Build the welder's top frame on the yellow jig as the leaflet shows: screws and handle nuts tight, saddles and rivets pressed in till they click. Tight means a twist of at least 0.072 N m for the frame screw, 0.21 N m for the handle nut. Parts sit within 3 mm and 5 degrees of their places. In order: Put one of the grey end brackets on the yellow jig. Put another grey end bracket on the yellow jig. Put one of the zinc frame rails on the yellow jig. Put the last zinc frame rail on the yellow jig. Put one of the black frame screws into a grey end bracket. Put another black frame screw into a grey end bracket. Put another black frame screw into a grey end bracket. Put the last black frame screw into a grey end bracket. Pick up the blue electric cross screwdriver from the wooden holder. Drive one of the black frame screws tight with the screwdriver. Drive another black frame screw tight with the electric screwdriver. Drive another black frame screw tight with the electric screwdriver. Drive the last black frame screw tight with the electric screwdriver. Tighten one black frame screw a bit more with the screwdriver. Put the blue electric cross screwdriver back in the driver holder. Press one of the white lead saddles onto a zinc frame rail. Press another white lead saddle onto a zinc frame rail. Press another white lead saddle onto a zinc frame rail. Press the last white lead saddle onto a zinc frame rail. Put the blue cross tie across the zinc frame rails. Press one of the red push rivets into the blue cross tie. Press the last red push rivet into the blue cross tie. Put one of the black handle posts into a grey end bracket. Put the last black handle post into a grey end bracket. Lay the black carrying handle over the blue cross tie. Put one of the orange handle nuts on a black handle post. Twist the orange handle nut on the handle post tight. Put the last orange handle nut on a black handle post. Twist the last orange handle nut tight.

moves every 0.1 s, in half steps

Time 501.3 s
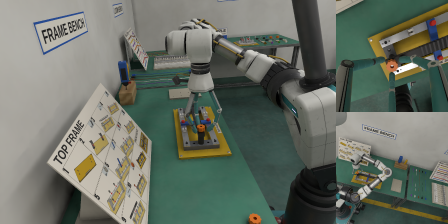C527 R518605425500600500570500571039t500474700i522513700m477513700e528538512

R504498498500368500500
R504498498500368500500e485538504
R501500498501366498500
R498500499502366501500
R502498497500368500500e484538498
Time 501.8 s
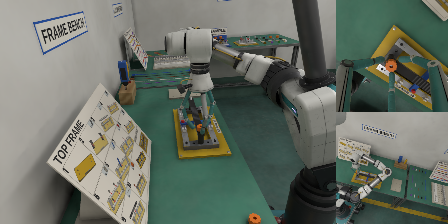C527 R517605424500600500476500597039t500474700i522513700m477513700e524546511

R504496498500368500500
R502498497500368500500
R501498498500368500500e490532497
R502498497502368501500e499510502
R502496497502368501500e500506503
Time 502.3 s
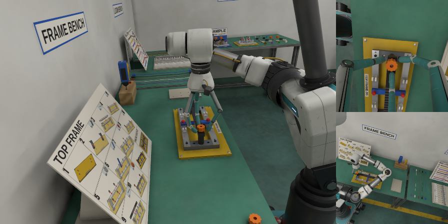C527 R518605423499600500405499530039t500474700i522513700m477513700e521552510

R502498497502368501500e504498505
R501500498501368498500e501506506
R501498498501368498500e501510506
R504496498500366500500e504504505
R502498497500370500500
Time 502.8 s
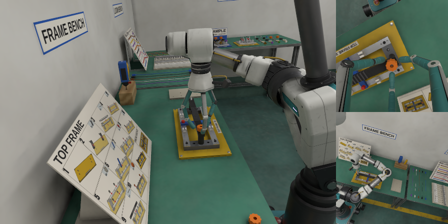C527 R519605423499600500418500442039t500474700i522513700m477513700e521552510

R501500498500390500500e496516502
R500500497501416498500
R501496498502450501500
hold
hold
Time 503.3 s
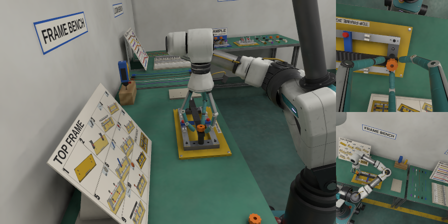C527 R519605424499600500464500407039t500474700i522513700m477513700e520554509

hold
hold
R502498497500500500500t500506500i495497500m506497500
Rt500512500i490494500m510494500
Rt500504499i495497499m505497499
Rt500508497i490494496m510494496
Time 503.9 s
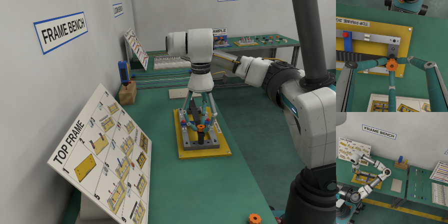C527 R519605424499600500464500407025t500481700i516509699m483510700e519554509

Rt500513495i485491494m515491494
Rt500514496i483491494m516490494
Rt500509498i489494497m510494497
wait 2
R501498498500514500500m510493496
R501500498500528500500
R501500498500538500500
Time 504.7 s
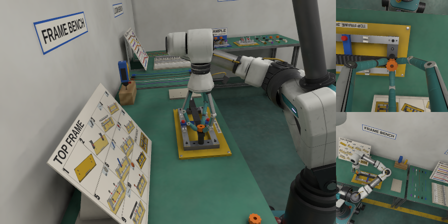C527 R519605424499600500455500411023t500482699i516508699m485509699e520554509

R501500498500542500500
R501498498500554500500e512488511
R501498498500570500500
R502498497500580500500t500510497i487494495m511492496
R502500497500582500500t500509497i488495496m509493497e513482509
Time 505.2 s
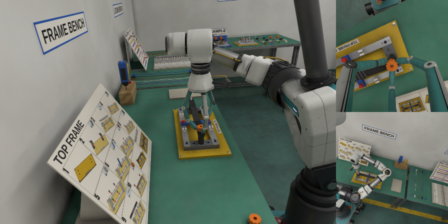C527 R519605423500600500418500442022t500482699i515508699m485509699e521551510

R501500498500582500500
R501498498500582500500
R501498498500584500500
R501498498500584500500e514480508
R502500497502584501500
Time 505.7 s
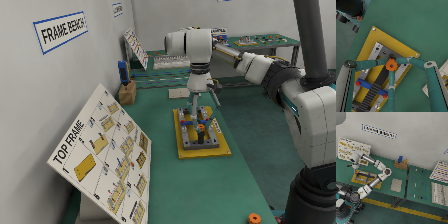C527 R518605423500600500400500503023t500482699i515508699m484509699e524546511

R502498497500584503500
R501498498499582502500
R501498498499582502500e516482512
R501498498500582500500
R502498497500584500500
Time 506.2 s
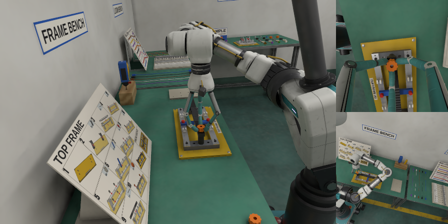C527 R518605423500600501418499557023t500482699i515508699m484509699e527541511

R501498498500584500500t500510497i488493495m512492495e517478507
R503498500500580500500t500508498i490494496m511493496
R501498498500564500500m510493496
R501498498500544500500i489495496
R501498498500528500500i488495496
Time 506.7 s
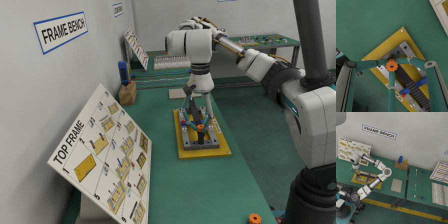C527 R518605424500600501461500592023t500482699i516508699m485509699e529536512

R502498497499520502500
hold
hold
Rt500509497i487495496m510492496
Rt500510497i485494495m512491495
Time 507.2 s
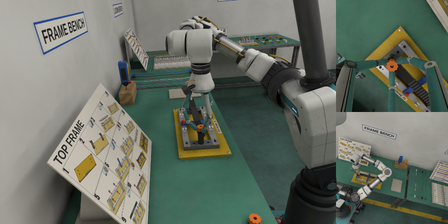C527 R518605424500600500467500594022t500483699i515508699m485509699e530536512

Rt500512496i484493494m514490494
R501498498500502500500i483492494m515489494
R501498498500508500500
R501498498500516500500
R502498497502528501500
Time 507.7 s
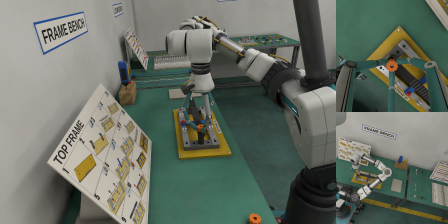C527 R518605424500600500473500596022t500483699i515508699m485509699e530535512

R502498497502538501500e509486501
R502498497500544500500t500510497i486494495m512491495
R501498498500544500500t500507498i488495496m510493496
R501498498500538500500
R501498498500528500500t500509498i485494495m511491496
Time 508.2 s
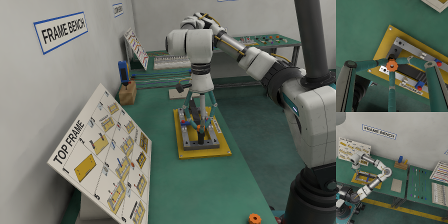C527 R518605424500600500503500600022t500483699i516508699m485510699e531532511

R501498498500518500500t500510497i484494494m513490495
Rt500512496i482493493m514488494
hold
Ri482494494
Rt500511497
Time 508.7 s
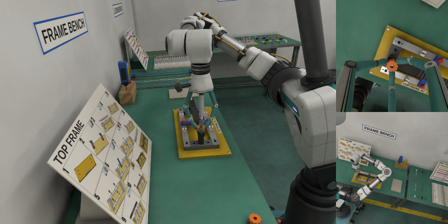C527 R518605424500600500509500600022t500483698i515508698m485509699e532532512

hold
R501498498500506500500
R502498497500516500500
R502498497500528500500
R501498498500536500500e510490503
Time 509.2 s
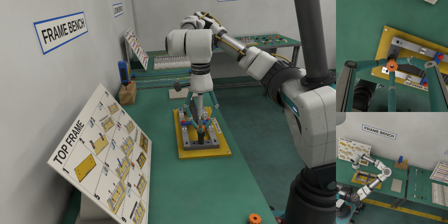C527 R518605424500600500520500598022t500483699i515508698m485509699e532532511

R501498498500540500500
R501498498500542500500
R501498498502542501500
R501498498502542501500
R502498497500536500500i481496494
